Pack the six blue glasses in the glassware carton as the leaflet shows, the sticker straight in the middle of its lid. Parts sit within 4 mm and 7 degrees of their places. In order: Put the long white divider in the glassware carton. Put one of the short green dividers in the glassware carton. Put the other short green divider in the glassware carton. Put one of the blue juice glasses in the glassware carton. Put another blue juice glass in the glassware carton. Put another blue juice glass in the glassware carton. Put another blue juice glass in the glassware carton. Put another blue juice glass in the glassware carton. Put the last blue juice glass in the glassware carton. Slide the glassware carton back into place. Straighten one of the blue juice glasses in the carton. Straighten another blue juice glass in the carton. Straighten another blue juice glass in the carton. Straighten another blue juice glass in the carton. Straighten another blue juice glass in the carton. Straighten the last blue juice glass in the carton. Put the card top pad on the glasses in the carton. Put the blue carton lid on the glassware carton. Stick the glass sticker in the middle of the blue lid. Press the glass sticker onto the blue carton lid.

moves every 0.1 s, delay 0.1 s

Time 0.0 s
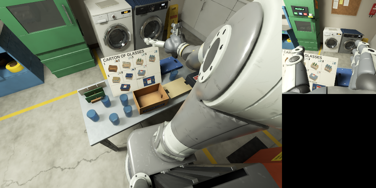C558 R528591400454516587588498547152t500408676i530590678m500590678r470590678e531521266

hold
Ri500503499r500503499
Ri500513494r500513494
Ri500520490r500520490
Ri500528483r500528483
Ri500522485r500522485
Ri500512491r500512491
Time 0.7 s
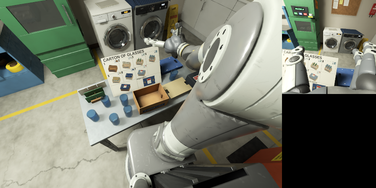C558 R528591400454516587588498547152t500407676i530615665m500590678r470615665e531521266

Ri500506495r500506495
Ri500503497r500503497
hold
Ri500503498r500503498
Ri500504496r500504496
Ri500503497r500503497e504500498
hold
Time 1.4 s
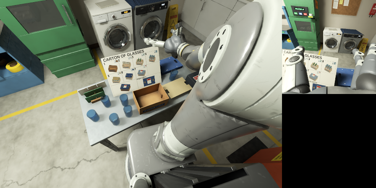C558 R528591400454516587588498547152t500407676i530623658m500590678r470623658e531521266

hold
Re505500498
hold
hold
Re505500498
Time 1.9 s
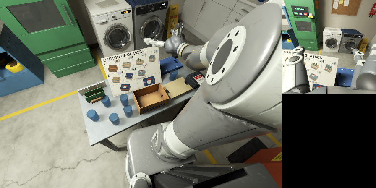C558 R528591400454516587588498547152t500407676i530625656m500590678r470625656e533521265

hold
hold
Re505500497
hold
R493499502499499498500t500508500m500492500
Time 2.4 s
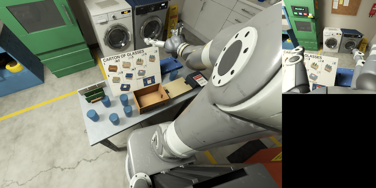C558 R528591400454516587588498547152t500407676i530625656m500590678r470625656e536521265

R482499507498499493500t500512500m500488500
R467499509497498488500t500511500m500489500
R454499508496498484500t500509499m500490499
R446498504495497482500t500507499m500489499
R440498500495495481500t500507500m500489500
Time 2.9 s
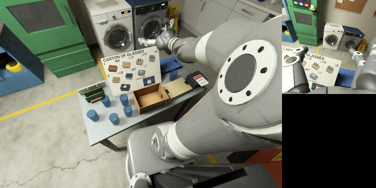C558 R515591404455527585585486550133t500420676i530625656m500576678r470625656e535521261

R446498498495495483500t500507500m500488500
R460499497496496487500t500507500m500487500
R470499496497496490500t500508500m500488500
R473499496497496491500t500508499m500488500
R472499496497496491500t500508499m500488500e488500502
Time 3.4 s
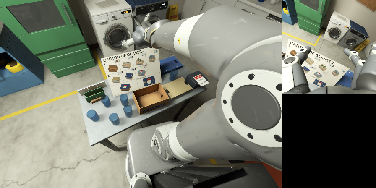C558 R489590402458546579574467558104t500430676i530625656m500558678r470625656e535521258

R472499496497496491500t500509500m500488500e484500501
R473500496497497492500t500509500m500488500e485500502
R473500495497496492500t500510500m500488500
R473500495497496491500t500510500m500488500
R469500494496495491500t500510500m500488500
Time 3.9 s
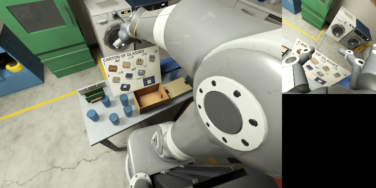C558 R474590400461556573564459565075t500442676i530625656m500540678r470625656e528521259

R464501493495494490500t500512500m500488500
R462502492495493489500t500512500m500488500
R461505491496493488500t500512500m500488500
R461508490496492488500t500512500m500495500
R461510491495492489500t500512500m500495500
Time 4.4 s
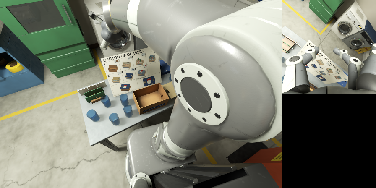C558 R455592396466569564547454575042t500458676i530625656m500523678r470625656e524521267

R460516490494491488500t500512500
R458523489494490487500t500512500
R457530488493488486500t500512500
R459537487492487486500t500506498i500498502m500490496r500498502
R463544486492486487500t500503500i500500501m500500499r500500501
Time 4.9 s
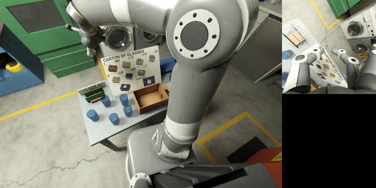C558 R432602389474583549521455587020t500474676i530625656m500518678r470625656e526525295

R467548486491485487500t500504499i500499501m500495498r500499501
R472551487491485488500t500512496i500496504m500486494r500496504
R475553487490485489500t500501500i500499500m500500501r500499500
R480554488490485489500t500506498i500499500m500494498r500499500
R483555489490485490500t500496502i500503497m500512504r500503497
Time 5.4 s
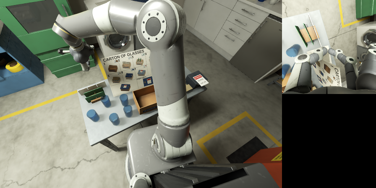C558 R415630381485595528486470594000t500484674i530621660m500506674r470621660e512539321

R486552489490486492500m500509503e476534530
R491545492492488494500t500497502i500503498r500503498e481531525
R494533494494491496500e486524517
R496523495495494497500
R498513497497497498500
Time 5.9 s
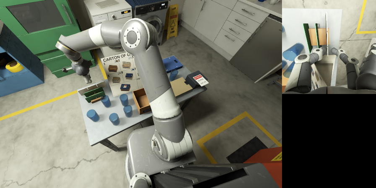C558 R409656376496600509460490591014t500480676i530625656m500517678r470625656e499556335

R500505499
hold
hold
hold
Re499497497
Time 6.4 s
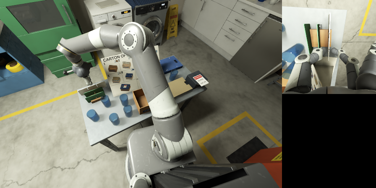C558 R408659375497600506457493590014t500480676i530625657m500517678r470625657e497559337

Re495493491
Re491491487
R500500500e490491486
Re490491486
Re490492485
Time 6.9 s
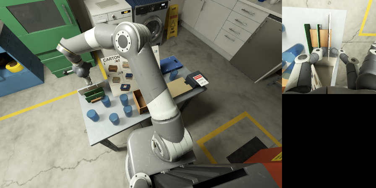C558 R408659375497600506457493590014t500480676i530625657m500517678r470625657e494556332

Re490492485
R500500500500499500500e489493486
Re490494486
Re492496489
hold
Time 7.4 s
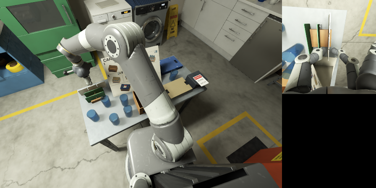C558 R408659375497600506457493590014t500480676i530625657m500517678r470625657e488552324

hold
hold
R498510500
R495521500500499500500
R494524500
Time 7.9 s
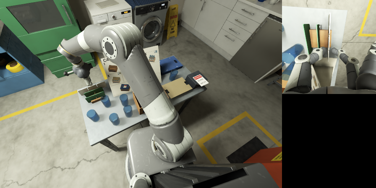C558 R407662375497600506457493590014t500480676i530625657m500517678r470625657e486552324

R496520500
R499516500
R500514500
R500512500
R500510500
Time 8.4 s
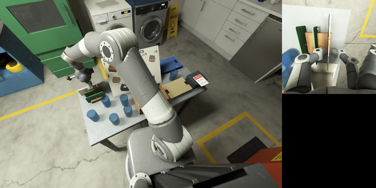C558 R406672375497600506456493590014t500480676i530625657m500517678r470625657e483557326

R500506499
hold
hold
hold
R500500501500499500500t500504500m500496500
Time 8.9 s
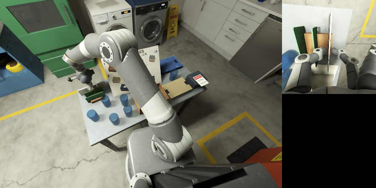C558 R406674375497600506456493590014t500480676i530625657m500517678r470625657e482558327

Rt500505500m500495500
R500500500t500505500m500495500
Rt500505500m500495500
Rt500505500m500495500
Rt500505500m500495500
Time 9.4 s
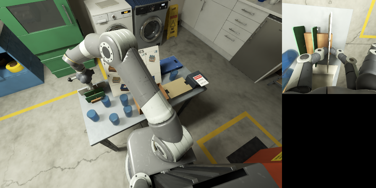C558 R406675375497600506455493589002t500486676i530625657m500512678r470625657e482558327

Rt500501500m500499500
Rt500504498i500498501m500492496r500498501
R500499500t500509495i500494505m500485492r500494505
R500493500t500512494i500493506m500481490r500493506
R500485500i500492506r500492506
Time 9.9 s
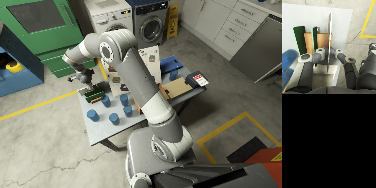C558 R406674375497600506455493589000t500488675i530621660m500509678r470621660e483558327

R500480500i500492506m500482492r500492506
R501479500i500492506r500492506
R501474498i500492505r500492505
R501469493501500500500i500492505r500492505
R504469477502499502500i500492505r500492505
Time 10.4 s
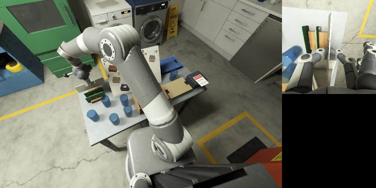C558 R406662374497600506455493589000t500488675i530609669m500509678r470609669e485554324

R507473460504498503500i500492505r500492505
R511473450506498504500i500492505r500492505
R514473448507497505500
R521472450508497506500
R528473454508498506500
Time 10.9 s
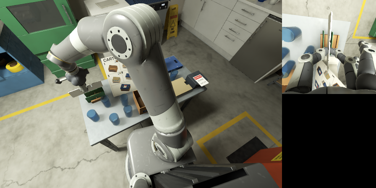C558 R411646352488598517453480586000t500488675i530599675m500509678r470599675e497535305

R535475462508498505500i500500499r500500499
R540478470507497503500
R547482482505498503500
R555486494504498502500i500497501r500497501
R558492506502497501500
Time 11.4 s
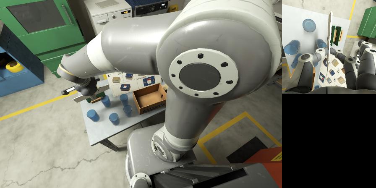C558 R433634336478593530452463579000t500488675i530598675m500509678r470598675e520522275

R557496515501497499500
R556499520499498498500
R556501521497498497500
R556504520496498495500
R556506519494498494500
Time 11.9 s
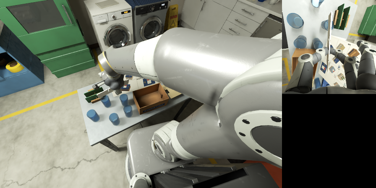C558 R464633344478593528447464577000t500488675i530595676m500509678r470595676e535521258

R557507516493498493500
R558509513492498492500
R557513509492498492500
R556516506492498492500
R552517502493498493500
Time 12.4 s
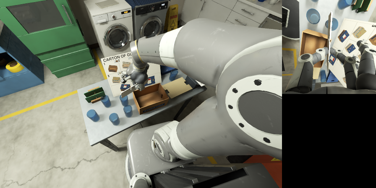C558 R495638350488598514440481578000t500488675i530595676m500509678r470595676e536521260

R547516499495498495500
R536514497497499496500
R525511496498499497500
R514506498
hold
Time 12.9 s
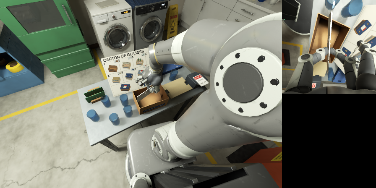C558 R515646349493600507437490577000t500488675i530595676m500509678r470595676e535521264

hold
hold
R502505502500503500500
R505510504500505500500
R504511504
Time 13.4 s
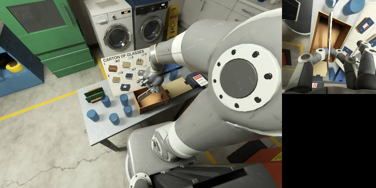C558 R517647350494600507439491579000t500488675i530595676m500509678r470595676e535521265

R501509502500502500500
R500509499500504500500
R500509499500508500500
R500511500500512500500
R500512500501513500500
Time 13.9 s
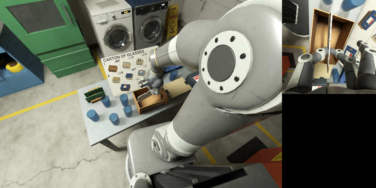C558 R517653350495600507448491585000t500488675i530595676m500509678r470595676e533521270

R499514500501512500500
R500515500500510500500
R500514500500506500500
R500511500
R500507500
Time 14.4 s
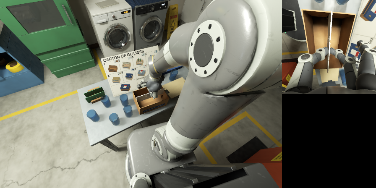C558 R517661350496600508464491593000t500488675i530595676m500509678r470595676e530521275

R500504500
R500502500500501501500
hold
R500500499500500500500
R500500500
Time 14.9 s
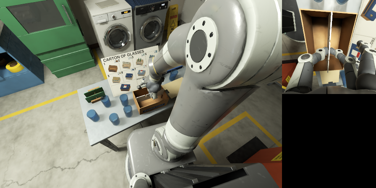C558 R517662350496600509465490593000t500488675i530595676m500509678r470595676e530521278

hold
R500499500500500499500
R500498499501499498500
R499499499501495499500
R500501499500494500500
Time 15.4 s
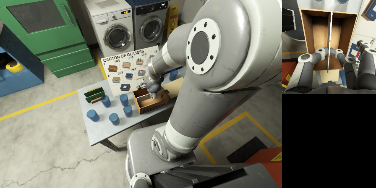C558 R517662350497600509463490592000t500488675i530595676m500509678r470595676e530521277

R500502500500503500500
R500502500500511500500
R500501500500502500500
R500500500500491500500
R500500501500498500500
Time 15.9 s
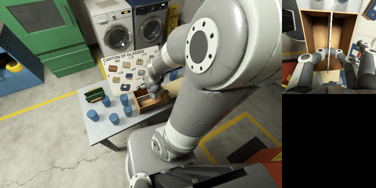C558 R517663350497600509463490592000t500488675i530595676m500509678r470595676e530521277

R500501500500509500500
R500501500500502500500
R500501500500491500500
R500501500500498500500
R500501500500509500500
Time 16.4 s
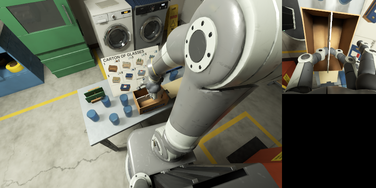C558 R517663350497600509460490591000t500488675i530595676m500509678r470595676e529521278

R500501500500502500500
R500501500500491500500
R501501500500498500500
R500500500500509500500
R500500500500503500500
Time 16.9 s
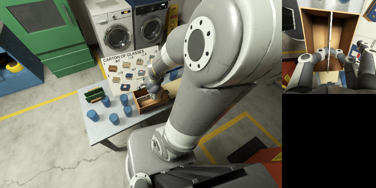C558 R517664350498600509464490593000t500488675i530595676m500509678r470595676e529521278

R500501500500493500500
R501503500500495501500
R501504500499502501500
R501504500
R500505500
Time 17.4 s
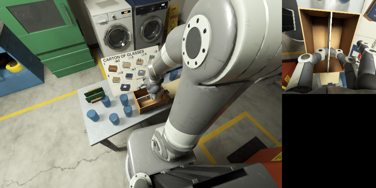C558 R517665350497600509464491593000t500489675i530595676m500509677r470595676e529521280

R500507500
R500500500
hold
hold
hold
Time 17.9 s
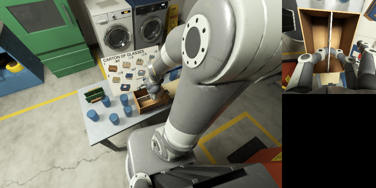C558 R517665350497600508464491593000t500489675i530595676m500509678r470595676e529521280

hold
hold
R500492500501500501500
R500487500
R500489500
R500495501
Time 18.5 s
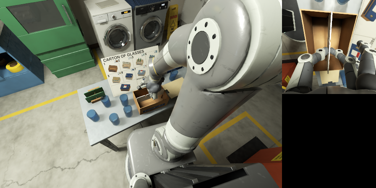C558 R517662350496599510464490593000t500489675i530595676m500509678r470595676e530521277

hold
hold
R501501499
R501503499500501501500
R501505499500499502500
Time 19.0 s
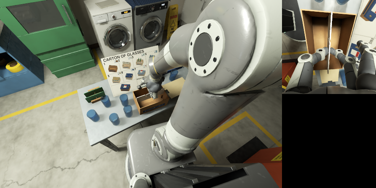C558 R517661350496599509464490593000t500489675i530595676m500509678r470595676e530521276

R501504500500495501500
R501503501
R500502500500506500500
R500501500500509500500
R500500500500498500500
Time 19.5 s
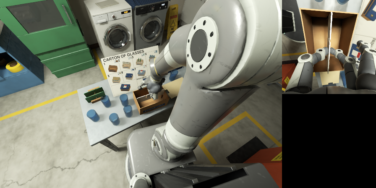C558 R518663350494599509466489594000t500489675i530595676m500509678r470595676e530521277

R500500500500492500500
R500501500500502500500
R500501500500508500500
R499501500500498500500
R500501500500492500500
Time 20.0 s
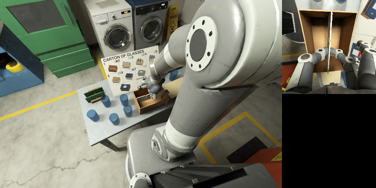C558 R518664350495599509467489594000t500489675i530595676m500509678r470595676e530521278

R500501500500502500500
R500501500500508500500
R500501500500498500500
R500501500500492500500
R500500500500502500500
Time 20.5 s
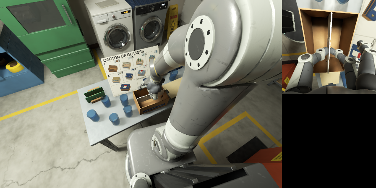C558 R518664350494599509462489592000t500489675i530595676m500509678r470595676e530521278

R500500499500509500500
R500501499500499500500
R500502500500492500500
R500503501500497499500
R499504500501503499500t500510496m500481491
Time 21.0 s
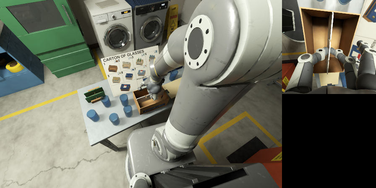C558 R518665350494599509462489592000t500489675i530595676m500509678r470595676e529521279

R499505500
R500500500500499500500
R500499500499499500500
hold
hold
